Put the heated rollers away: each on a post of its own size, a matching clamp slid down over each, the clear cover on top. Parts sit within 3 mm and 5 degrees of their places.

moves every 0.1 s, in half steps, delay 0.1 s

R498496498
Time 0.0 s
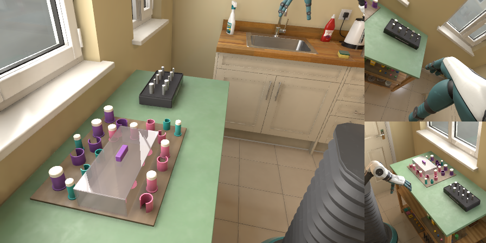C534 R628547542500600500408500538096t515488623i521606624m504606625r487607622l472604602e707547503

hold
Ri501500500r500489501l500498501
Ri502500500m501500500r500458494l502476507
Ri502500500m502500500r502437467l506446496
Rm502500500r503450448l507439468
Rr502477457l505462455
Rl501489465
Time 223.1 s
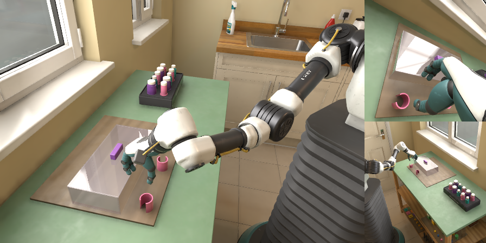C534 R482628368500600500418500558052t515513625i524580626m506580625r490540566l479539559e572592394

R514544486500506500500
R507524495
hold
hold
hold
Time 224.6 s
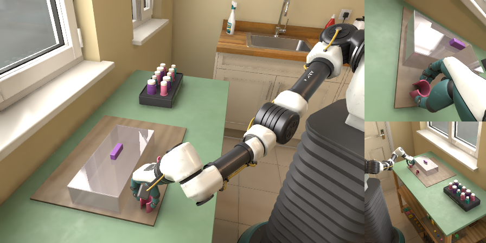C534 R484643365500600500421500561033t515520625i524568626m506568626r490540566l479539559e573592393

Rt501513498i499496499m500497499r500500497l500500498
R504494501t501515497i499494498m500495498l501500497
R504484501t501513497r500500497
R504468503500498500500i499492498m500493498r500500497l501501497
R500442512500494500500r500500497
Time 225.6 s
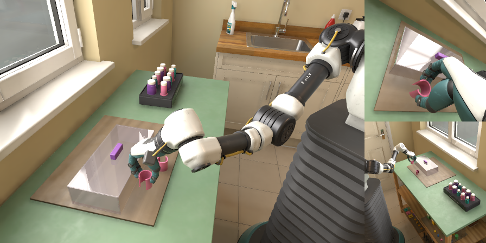C534 R482624376500600500411500546031t515522624i524568625m506568625r491540559l479540553e572601402

R488462581502462500500
R489472579502462498500r499501499l500501499
R489478579500462498500
R489480579500462500500
R490484582500462500500r500501499
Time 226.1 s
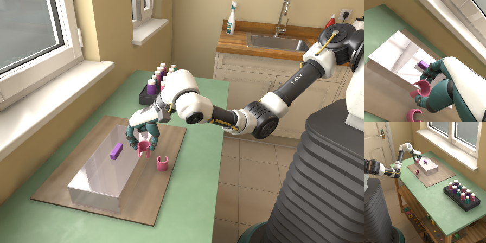C534 R479616397500600500401500513031t515522624i524568625m506568625r490541557l478542551e567607423

R490484582500462500500
R488484581500462500500
R489484579498462500500
R488484581498460500500
R488486581498460500500
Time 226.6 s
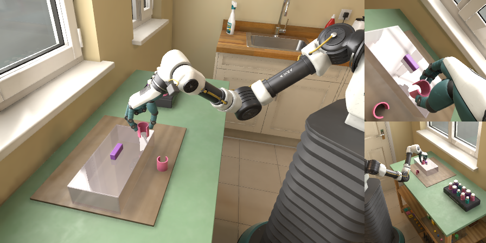C534 R475613418500600500402501479031t515522624i524568625m506568625r490542556l478542551e563603453

R488486581500462500500
R491488578500464500500
R492490570498466500500
R492492558498472502500
R495496540498482502500
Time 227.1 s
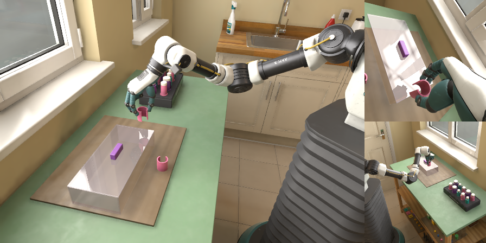C534 R472611437500600501414501449031t515522624i524568625m506568625r490542556l478542551e562591477

R498498524500488500500
R500500510
hold
hold
hold
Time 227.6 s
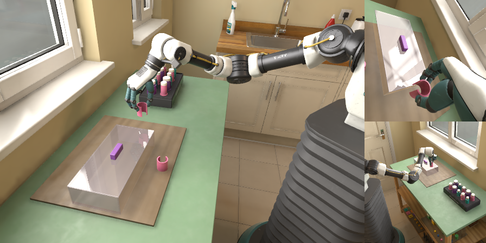C534 R471612442500600500418500443031t515522624i524568625m506568625r490542556l478542551e563589480

R504496501
B499499499
B495495497
B489490495
B484484492
R505496507498500502500 B479480488
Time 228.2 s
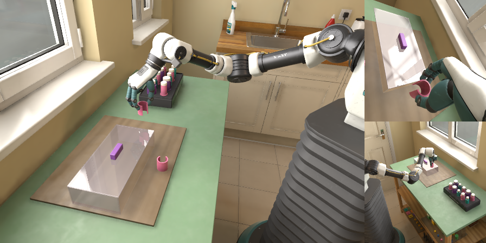C534 R472612447500600501417501444031t515522624i524568625m506568625r490542556l478542551e565588488

B475476486
B472473485
R505494497 B471472484
B470472484
B471472484
